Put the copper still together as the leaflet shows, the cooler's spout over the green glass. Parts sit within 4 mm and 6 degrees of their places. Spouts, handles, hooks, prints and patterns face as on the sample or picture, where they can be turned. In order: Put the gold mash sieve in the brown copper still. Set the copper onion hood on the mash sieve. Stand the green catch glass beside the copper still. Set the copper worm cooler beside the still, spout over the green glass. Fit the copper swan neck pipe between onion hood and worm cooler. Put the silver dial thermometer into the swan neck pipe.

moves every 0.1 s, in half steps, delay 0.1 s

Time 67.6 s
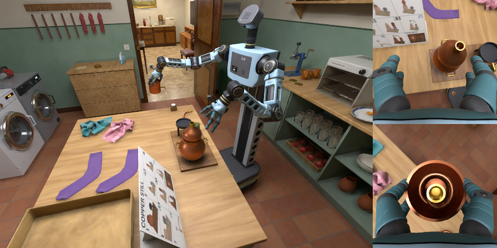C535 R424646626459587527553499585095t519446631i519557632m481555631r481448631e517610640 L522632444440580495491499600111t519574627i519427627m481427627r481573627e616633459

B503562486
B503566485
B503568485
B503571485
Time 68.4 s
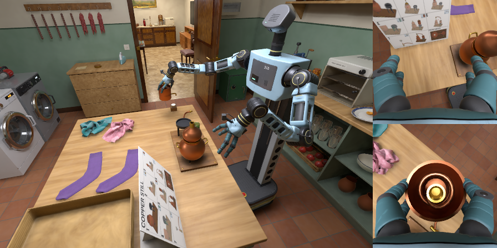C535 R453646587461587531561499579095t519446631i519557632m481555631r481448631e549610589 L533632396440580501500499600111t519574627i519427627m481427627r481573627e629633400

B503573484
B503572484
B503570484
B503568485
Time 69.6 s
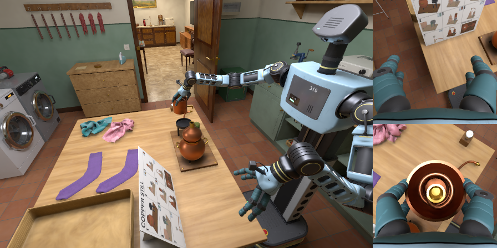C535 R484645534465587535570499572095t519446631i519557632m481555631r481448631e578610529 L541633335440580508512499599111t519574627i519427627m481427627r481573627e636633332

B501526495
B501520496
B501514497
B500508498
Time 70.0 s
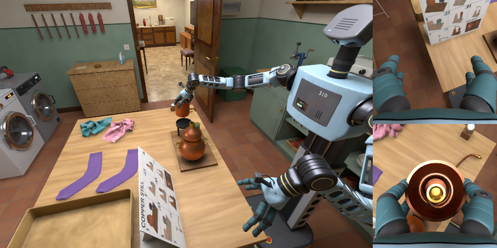C535 R488645525466587536571499570095t519446631i519557632m481555631r481448631e582610518 L541633325441580509514499599111t519574627i519427627m481427627r481573627e636633319

hold
Rt500526501i500462500m500460498r500539497
hold
hold
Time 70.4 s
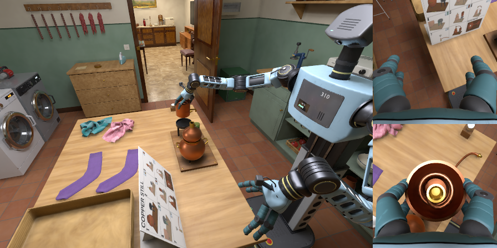C535 R488646525466587536571499570095t519447631i519557632m481555631r481448631e582610517 L541632325441580509514499599111t519574627i519427627m481427627r481573627e636633319

hold
hold
R506502492
R507514488
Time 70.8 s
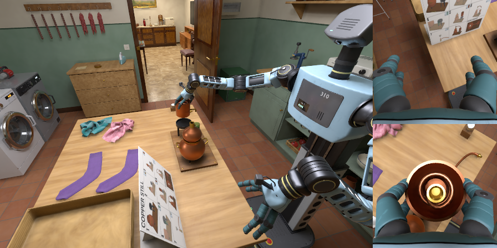C535 R488646525466587536571499570095t519447631i519557632m481555631r481448631e582610517 L541633325441580509514499599111t519574627i519427627m481427627r481573627e636633319

R508532481498502499500
R510542475497502500500
R509542473
R508534478497500500500
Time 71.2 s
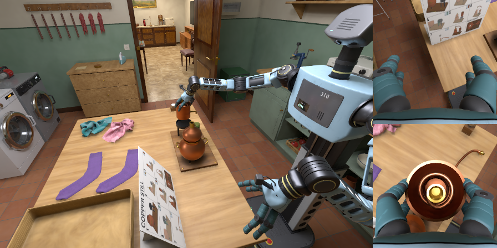C535 R489650523466587535572499570095t519447631i519557632m481555631r481448631e582612516 L541632325441580509514499599111t519574627i519427627m481427627r481573627e636633319

R507520485
hold
hold
hold
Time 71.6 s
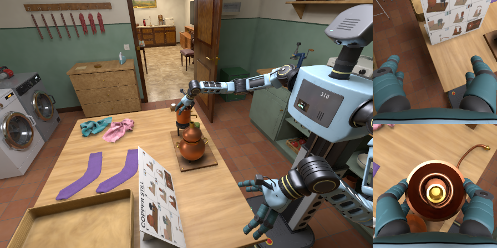C535 R489656520466588534572500570095t519447631i519557632m481555631r481448631e583614515 L541633325441580509514499599111t519574627i519427627m481427627r481573627e636633319

hold
R504504498
R503514500
R504524501
R506526499
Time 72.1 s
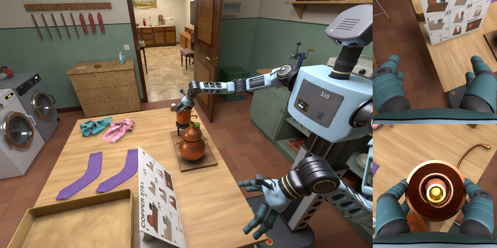C535 R489657520467588534572500570095t519447631i519557632m481555631r481448631e583614515 L541633325441580509514499599111t519574627i519427627m481427627r481573627e636633319

R504526498
R505524497
hold
hold
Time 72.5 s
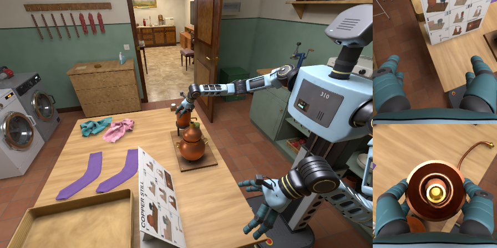C535 R489663520467588534572500570095t519447631i519557632m481555631r481448631e584616514 L541632325441580509514499599111t519574627i519427627m481427627r481573627e636633319

R504498498
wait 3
R503498500t500513502i500481503m500479502r500520501
Rt500501500i500501500m500501500r500501500
Rt500498500i500502500m500502500r500498500
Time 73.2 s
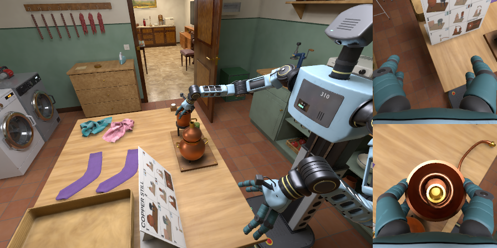C535 R489663520467588534572500570098t519445631i519559631m481557631r481447631e584616514 L541633325441580509514499599111t519574627i519427627m481427627r481573627e636633319

Rt500496500i500504500m500504500r500496500
Rt500489500i500509498m500510500r500488500
R504498501500502500500t500485498i500514495m500512498r500484498
Rt500490498i500508497m500508498r500488498
Ri500502499r500495498
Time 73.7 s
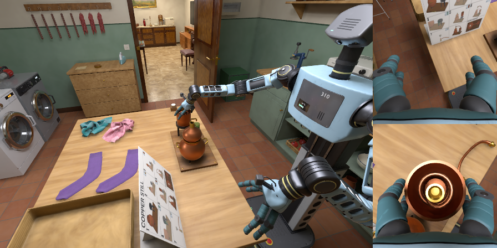C535 R489663520467588534572500569112t519432630i519570629m481567631r481434631e583616514 L541632325441580509514499599111t519574627i519427627m481427627r481573627e636633319

Rt500501499i500498501
Rt500501500
R505492497
R508482493
R516464487
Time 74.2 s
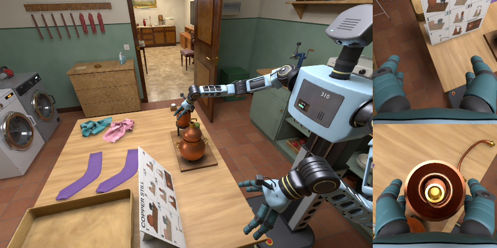C535 R489663520467588534572500569112t519431629i519569629m481569629r481431629e584616514 L541633325441580509514499599111t519574627i519427627m481427627r481573627e636633319

R522442479
R530426473500498500500e506484521
R532418470501496498500e504480521
R531426471503490497500
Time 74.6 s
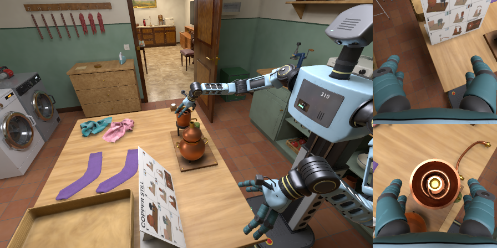C535 R492654517467588534572500569112t519431629i519569629m481569629r481431629e585614517 L541633325441580509514499599111t519574627i519427627m481427627r481573627e636633319

R527446476504482495500
R523466478502474494500
R522478482505466491500
R524484480503458490500
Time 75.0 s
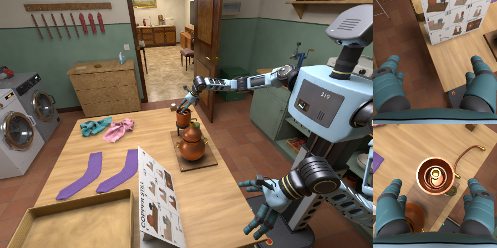C535 R496646513465588533564497576112t519431629i519569629m481569629r481431629e587613521 L541633325441580509514499599111t519574627i519427627m481427627r481573627e636633319

R525486482506454489500
R526488480506452489500
R526488480506452489500
R526488480506452489500
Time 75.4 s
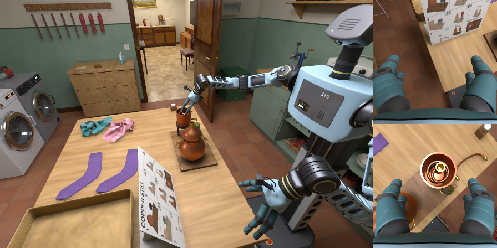C535 R500644509463589526543491590112t519431629i519569629m481569629r481431629e590611525 L541632325441580509514499599111t519574627i519427627m481427627r481573627e636633319

R525486482504454488500
R525486482504454488500
R524486480506452487500
R525488479507452488500
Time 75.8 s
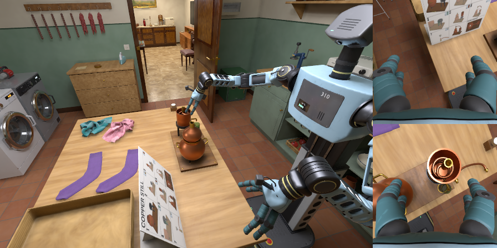C535 R503642506462591519518487597112t519431629i519569629m481569629r481431629e592609528 L541633325441580509514499599111t519574627i519427627m481427627r481573627e636633319

R525488479506452489500e509480515
R526488480506452489500
R525486482506454489500
R525486482506454489500
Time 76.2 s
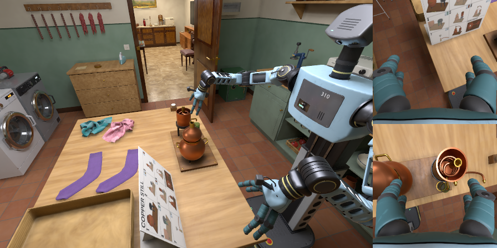C535 R507640503464592513490482598112t519431629i519569629m481569629r481431629e594606530 L541632325441580509514499599111t519574627i519427627m481427627r481573627e636633319

R524486480506454489500
R524488480506454489500
R521490484505458491500
R518490487503466493500
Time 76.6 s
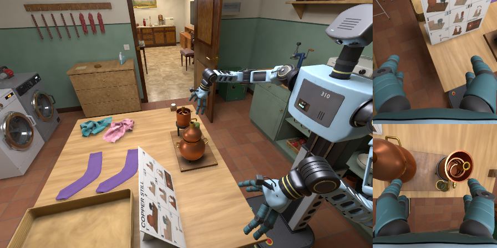C535 R510639500466594508468480593112t519431629i519569629m481569629r481431629e595604531 L541633325441580509514499599111t519574627i519427627m481427627r481573627e636633319

R513492490502476494500
R511494493501484496500
hold
hold
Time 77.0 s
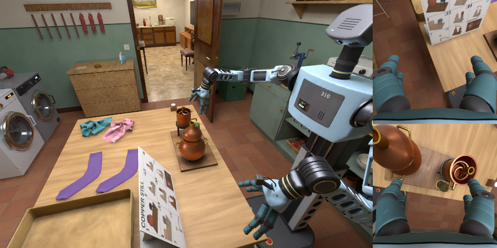C535 R512638498469595504452480585112t519431629i519569629m481569629r481431629e595603532 L541632325441580509514499599111t519574627i519427627m481427627r481573627e636633319

hold
hold
hold
hold
R502500501
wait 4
B501495500
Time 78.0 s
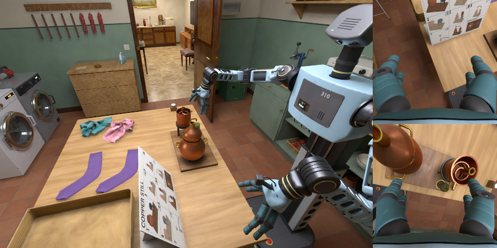C535 R512638498469595504451481585112t519431629i519569629m481569629r481431629e595603532 L541633325441580509514499599111t519574627i519427627m481427627r481573627e636633319

B502488500
B504478501
B506470501
B508461501
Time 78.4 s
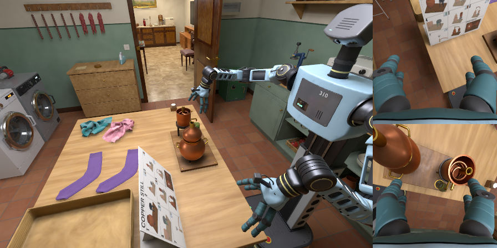C535 R510637503469595504451480585112t519431629i519569629m481569629r481431629e591603539 L539633329440580509514499599111t519574627i519427627m481427627r481573627e633633326

B510454501
B511448501
B511443501
B512439501
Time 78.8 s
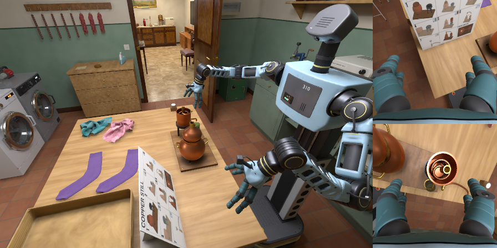C535 R501638522469595504451481585112t519431629i519569629m481569629r481431629e582603559 L531633349441580509514499599111t519574627i519427627m481427627r481573627e624633346

R503500503500500500500 B513436501
R502500504 B513435501
B513435502
B513435502
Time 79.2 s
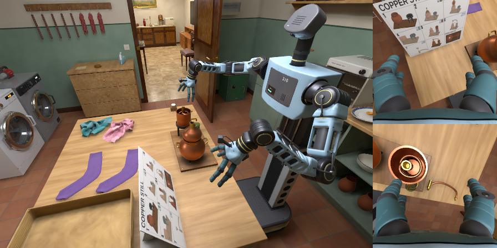C535 R490638547469595504450481585112t519431629i519569629m481569629r481431629e570603584 L520633374441580509513499599111t519574627i519427627m481427627r481573627e613633372

B513437501
B512441501
B511446501
B510452501
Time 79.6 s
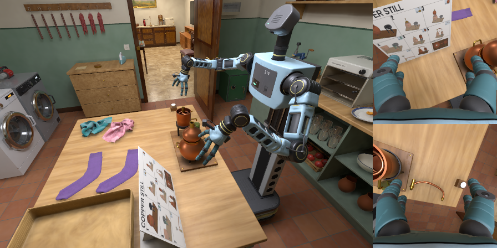C535 R478638571469595503450481584112t519431629i519569629m481569629r481431629e559603608 L509632398441580508513499599111t519574627i519427627m481427627r481573627e603633395

B508459501
B507466501
B505474501
B503483500
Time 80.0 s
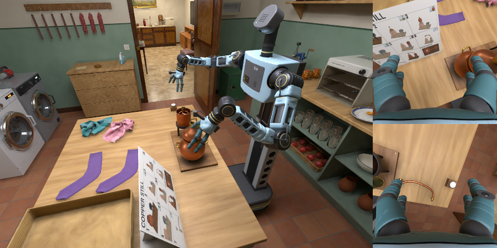C535 R471638585469595503450481584112t519431629i519569629m481569629r481431629e554603619 L503632412441580508512499599111t519574627i519427627m481427627r481573627e598633407

hold
hold
hold
hold
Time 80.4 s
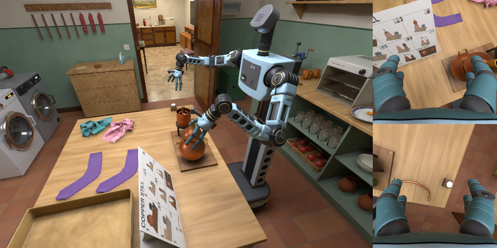C535 R470638589469595503450481584112t519431629i519569629m481569629r481431629e552603623 L501632416441580508513499599111t519574627i519427627m481427627r481573627e597633411

hold
hold
hold
hold
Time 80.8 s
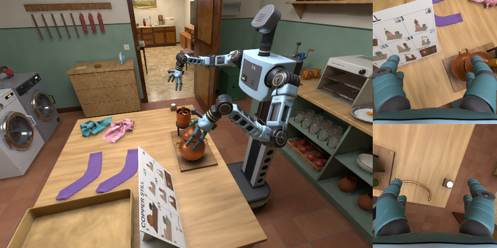C535 R470638588469595503450481584112t519431629i519569629m481569629r481431629e552603623 L501633415441580508512499599111t519574627i519427627m481427627r481573627e596633411

hold
R505504497500496500500t500503501i500498501m500498501r500501501
R507512495501492498500t500512502i500490502m500489502r500510502
R511524493503482497500i500490502
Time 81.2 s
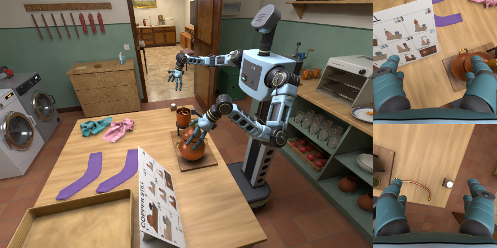C535 R470638588469595503449481584112t519433630i519568630m481568630r481432630e552603623 L501633415440580508513499599111t519574627i519427627m481427627r481573627e596633411

R516536490504474495500t500513501i500487501m500487501r500513501
R520548485503466493500t500511500i500487500m500488500r500512500
R525558482505460491500t500511500i500488500m500489500r500512500
R528566479506456489500t500511500i500489500m500489500r500511500
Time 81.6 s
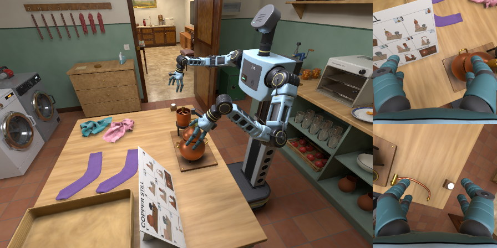C535 R472644586472596501437481575087t519449631i519553631m481552631r481447631e553604624 L501632415441580508513499599111t519574627i519427627m481427627r481573627e596633411

R528568479506454489500t500511500i500488500m500489500r500512500
R528568479506454489500t500511500i500488500m500489500r500512500
R528570479506454489500t500511500i500488500m500489500r500512500
R528568479506454489500t500512500i500488500m500489500r500512500
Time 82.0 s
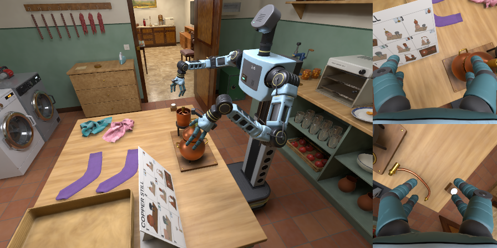C535 R476655583478598498419483556061t519463632i519540631m481540631r481460631e554607623 L501633415441580508513499599111t519574627i519427627m481427627r481573627e596633411

R528568479506454489500t500512500i500488500m500488500r500512500
R528568479506454489500t500506500i500489500m500488500r500511500
R528570479506452489500t500504500i500495500m500494500r500505500
R526570477506452489500t500502499m500498499
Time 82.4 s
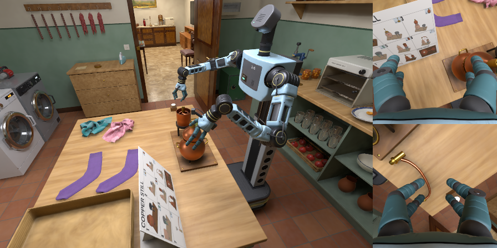C535 R480665580484599497408486536038t519474632i519528631m481529632r481472631e554609622 L501632415440580508513499599111t519574627i519427627m481427627r481573627e596633411

R526568477506452489500t500506498i500494498m500494498r500506498
R526568477506454489500t500501500i500498500m500498500r500502500
R528568479506454492500i500499500
R528568479506454492500
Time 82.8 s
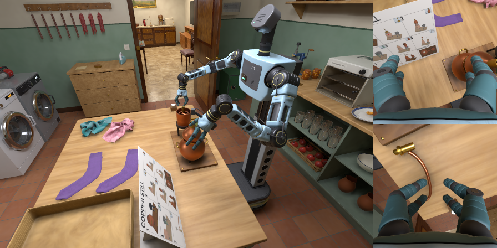C535 R484678576492600497401492507030t519478631i519523631m481524631r481476631e553614618 L501633415441580508512499599111t519574627i519427627m481427627r481573627e596633411

R528566479506454489500t500499500
R524560480505458491500
R521554481505464491500
R517542485504472495500
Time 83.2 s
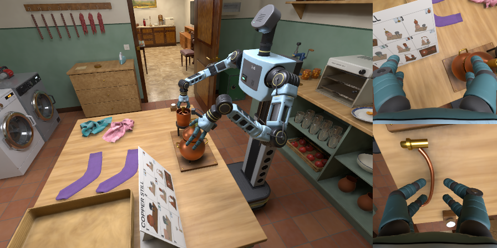C535 R488687573497600498401497485032t519476631i519524631m481524631r481476631e552618615 L501632415440580508512499599111t519574627i519427627m481427627r481573627e596633411

R513528490503480497500
R509516495501488498500
hold
hold
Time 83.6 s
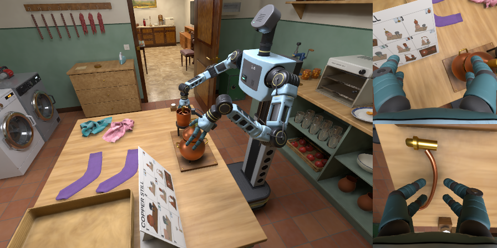C535 R490693571500600500404500472032t519476631i519524631m481524631r481476631e552620613 L501633415440580508513499599111t519574627i519427627m481427627r481573627e596633411

hold
hold
R502510501
R502526501
R500552503
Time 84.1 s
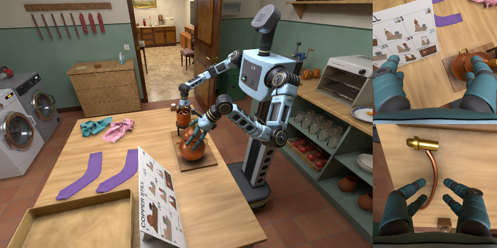C535 R490694571500600500404500471032t519476631i519524631m481524631r481476631e552620613 L501633415441580508513499599111t519574627i519427627m481427627r481573627e596633411

R500574503503500500500
R500586503
R502588501502500501500
R502572501
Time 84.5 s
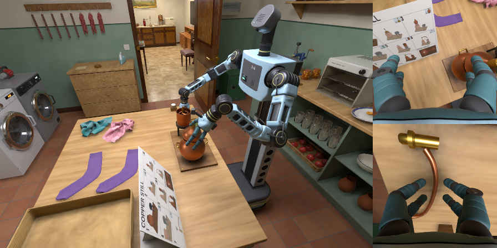C535 R490706571501600500404501471032t519476631i519524631m481524631r481476631e551625607 L501633415441580508512499599111t519574627i519427627m481427627r481573627e596633411

R504554501
R504530501
R503514500
hold
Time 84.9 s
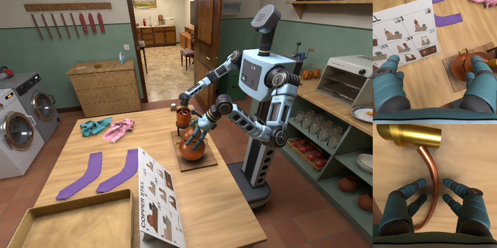C535 R490714571500600500404500471032t519476631i519524631m481524631r481476631e551628605 L501632415440580508513499599111t519574627i519427627m481427627r481573627e596633411

hold
hold
Rt500505500i500495500m500495500r500506500
hold
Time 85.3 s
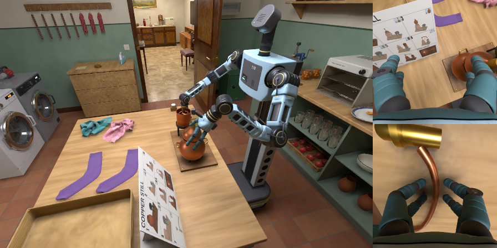C535 R490714571500600501404500471030t519477631i519523631m481524631r481476631e551628604 L501633415440580508513499599111t519574627i519427627m481427627r481573627e596633411

Rt500505500m500494500
Rt500505500i500495500m500494500r500506500
Rt500505500i500495500m500494500r500506500
Rt500505500i500495500m500494500r500506500
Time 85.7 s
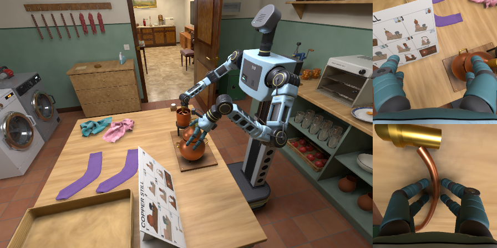C535 R490714571500600501404500471018t519484631i519518631m481518631r481481632e551628604 L501633415440580508513499599111t519574627i519427627m481427627r481573627e596633411

Rt500505500i500495500m500494500r500506500
Rt500505500i500495500m500494500r500506500
Rt499500500i500495500m500499500r500506500
Rt500502499i500499499m500498499r500502499
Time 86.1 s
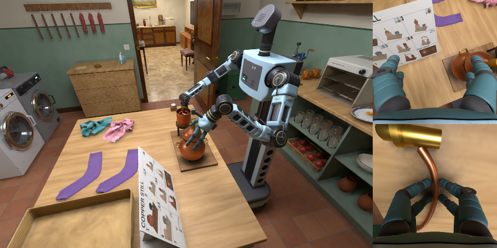C535 R490714571500600501404500471012t518486632i519514632m481514632r481486632e551628604 L501633415440580508513499599111t519574627i519427627m481427627r481573627e596633411

Rt500510496i500487494m500486494r500513494
Rt500518492i500476487m500474487r500525487
R502500501t500523488i500468481m500467480r500532480
R502488501r500531481
R502472501t500521489
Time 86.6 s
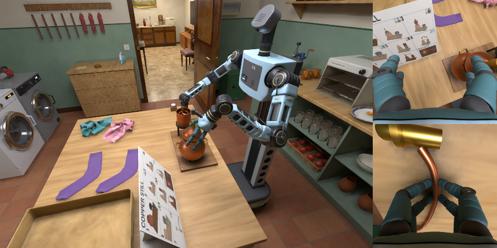C535 R490715571500600501404500471008t518488630i519512630m481513631r481489631e551628605 L501633415440580508513499599111t519574627i519427627m481427627r481573627e596633411

R500442500499500502500r500530482
R498414496498500506500e501464540
R493386492496500517500
R489366486494500526500
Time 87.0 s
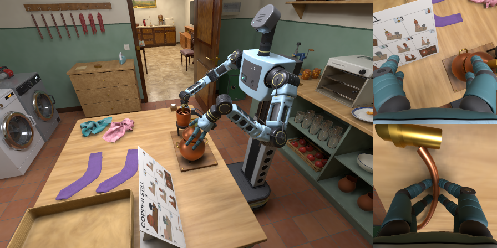C535 R489706571498600500404498471008t518488630i519512630m481513631r481488631e552623610 L501633415441580508513499599111t519574627i519427627m481427627r481573627e596633411

R485356483494500533500
R482352481493500538500
R481352479493500538500
R481352479493500538500
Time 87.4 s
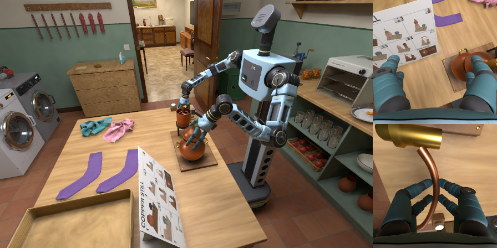C535 R486683568479598497406479472008t518488630i519512630m481513631r481488631e555614620 L501632415441580508513499599111t519574627i519427627m481427627r481573627e596633411

R481352479491498539500
R482354478491498539500
R482354478491498539500
R482354478491500539500
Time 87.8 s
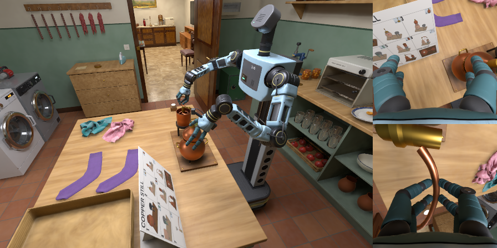C535 R482663565461592493412461472008t518488630i519512630m481513631r481488631e557607624 L501633415441580508513499599111t519574627i519427627m481427627r481573627e596633411

R482356475491500539500
R485360467492500542500
R495376449492500545500
R505396427491500549500
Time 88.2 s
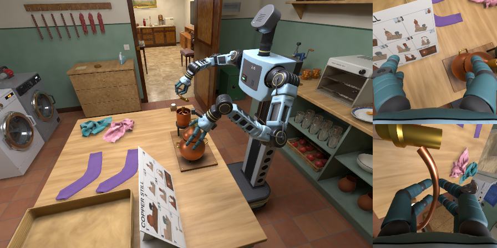C535 R478637560439579489425439475008t518488630i519512630m481512631r481488631e558600627 L501633415441580508513499599111t519574627i519427627m481427627r481573627e596633411

R521426401491498549500e471548466
R532454381490498551500e463576444
R541476366489498548500e459596423
R546490360489498548500e461608405
